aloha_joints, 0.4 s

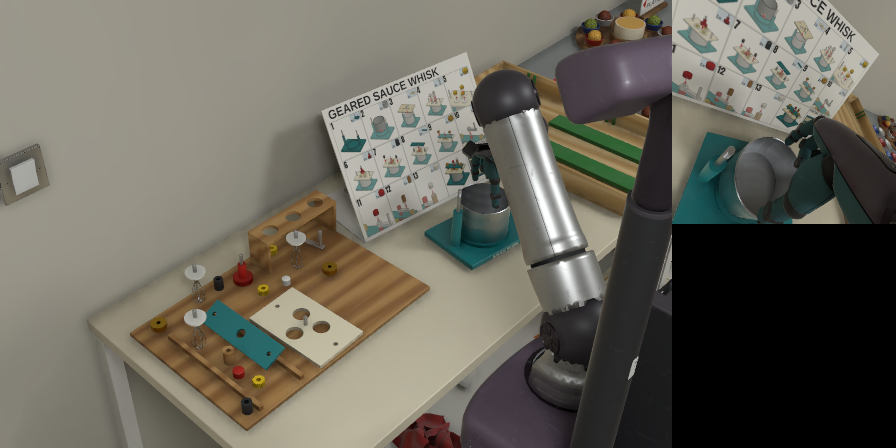R joints 22 47 -33 89 -102 -31 104, 522 -391 131, 0 -1 -100, 89 -46 0, 59, tips 15 -5 124, 15 94 125, 6 43 74, -10 40 66, -21 39 60. Torso joints 719. Base. Camera -365 906 1248, 57 -55 -62, -70 -71 -1
[0.386, 0.826, -0.581, 1.561, -1.784, -0.533, 1.822, 0.62, 0.015, -0.005, 0.124, 0.015, 0.094, 0.125, 0.006, 0.043, 0.074, -0.010, 0.040, 0.066, -0.021, 0.039, 0.060, 0.719, 0.000, 0.000, 0.000]

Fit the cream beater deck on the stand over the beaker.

[0.269, 0.722, -0.641, 1.632, -1.870, -0.546, 1.909, 0.32, 0.015, 0.014, 0.124, 0.015, 0.074, 0.125, 0.006, 0.043, 0.074, -0.010, 0.040, 0.066, -0.021, 0.039, 0.060, 0.719, 0.000, 0.000, 0.000]
